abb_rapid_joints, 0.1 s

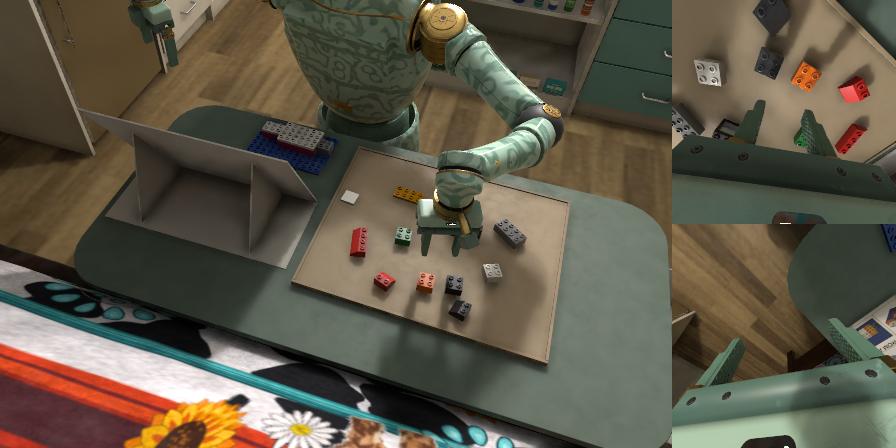R joints 139 74 -90 124 -120 134 -157, 455 -332 183, 0 0 -100, 35 94 0, 110. L joints 92 66 -55 90 131 -134 -80, 578 443 76, -1 0 -100, 49 -87 0, 48. Torso joints 90. Base. Camera 1272 590 957, -56 -31 -77, -50 87 2
T_ROB_R: MoveAbsJ [138.8,73.9,-90.0,123.8,-120.2,134.3,-157.1], vmax, fine, tool0;
T_ROB_R: g_MoveTo 110.0;
T_ROB_L: MoveAbsJ [91.7,65.5,-54.6,90.2,131.0,-134.0,-80.1], vmax, fine, tool0;
T_ROB_L: g_MoveTo 48.3;
Set_torso [90.0];
Set_base [0.0,0.0,0.0];

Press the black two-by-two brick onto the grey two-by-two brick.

T_ROB_R: MoveAbsJ [138.8,73.9,-90.1,123.7,-120.2,134.2,-157.1], vmax, fine, tool0;
T_ROB_L: MoveAbsJ [88.5,62.2,-48.0,79.6,125.5,-135.8,-96.7], vmax, fine, tool0;
